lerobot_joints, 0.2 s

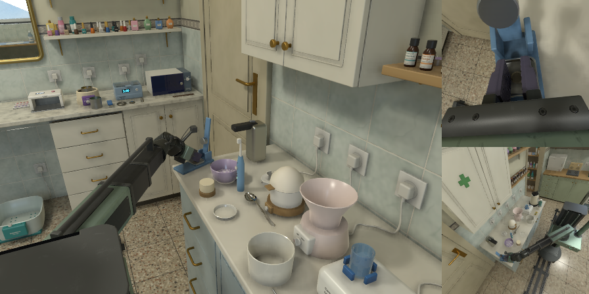R joints 34 117 117 -38 -50 -130, 626 -490 39, 27 -75 -61, -94 -35 0, 18. Torso joints 540. Base. Camera -561 -117 652, 84 -35 -42, -39 -92 -3
{"j1.pos": 33.9, "j2.pos": 117.0, "j3.pos": 116.9, "j4.pos": -37.6, "j5.pos": -49.9, "j6.pos": -130.2, "grip.pos": 19, "t1.pos": 540.2, "forward.pos": 0.0, "left.pos": 0.0, "turn_left.pos": 0.0}

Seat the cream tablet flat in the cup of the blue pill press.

{"j1.pos": 34.0, "j2.pos": 116.8, "j3.pos": 116.8, "j4.pos": -37.2, "j5.pos": -49.7, "j6.pos": -130.1, "grip.pos": 23, "t1.pos": 540.2, "forward.pos": -0.2, "left.pos": 0.0, "turn_left.pos": 0.0}
